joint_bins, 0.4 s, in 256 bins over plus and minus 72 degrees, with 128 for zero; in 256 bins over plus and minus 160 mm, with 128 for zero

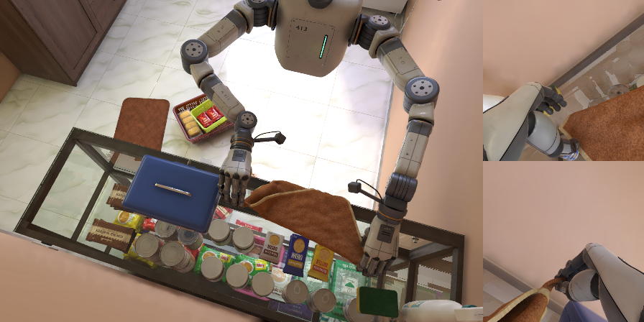R joints 91 32 -98 89 -8 -49 103, 672 -59 1094, 81 13 -58, 57 7 82, 0, tips 15 42 125, 21 52 126, 5 45 124, -13 47 121, -28 49 109. L joints 101 35 -113 45 99 -35 12, 696 292 1014, 24 -1 -97, -97 1 -24, 58, tips 15 -11 125, 21 -83 126, 4 -83 126, -12 -83 122, -28 -86 109. Torso joints 554. Camera 911 46 1949, -38 -14 -91, -29 96 -3

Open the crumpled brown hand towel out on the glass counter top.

128 128 128 128 128 128 128 1 128 128 128 128 128 128 128 128 128 128 128 128 128 128 128 132 132 129 132 126 128 129 154 128 128 128 128 128 128 128 128 128 128 128 128 128 128 128 128
